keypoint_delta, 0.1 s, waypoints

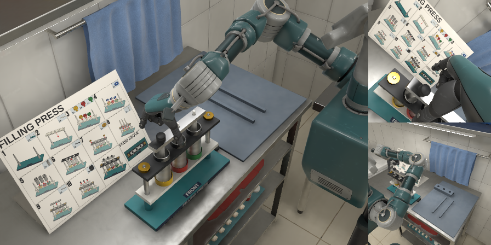R -70 762 778, 0 100 0, -85 -1 52, 71, tips 15 -12 123, 15 105 124, 6 44 75, -10 40 66, -21 39 59. Base. Camera 1036, -1 68 73, 100 1 0

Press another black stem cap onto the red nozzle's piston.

R498491515490501505511501493t500509501i499489501m500500500r500500500l501500499 B500500500
